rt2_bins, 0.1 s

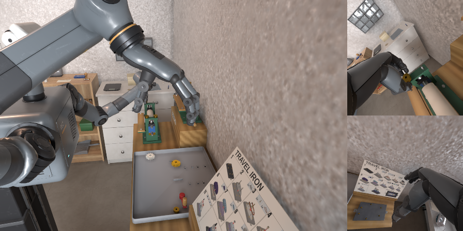R 412 -331 590, 0 0 -100, 91 -42 0, 96, tips 17 -13 122, 29 106 123, 6 107 125, -18 107 121. L 463 690 197, 1 -1 -100, -14 -99 1, 29, tips 17 -24 123, 26 -69 124, 6 -69 124, -13 -40 67. Base. Camera 339 -730 775, 20 88 -44, 97 -22 1

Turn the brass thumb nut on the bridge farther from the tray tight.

0 128 128 128 128 128 128 0 128 128 128 128 128 128 128 128 128 128 128 128 129 128 128 128 128 156 200 128 126 128 128 130 128 128 130 128 128 128 128 128 128 128
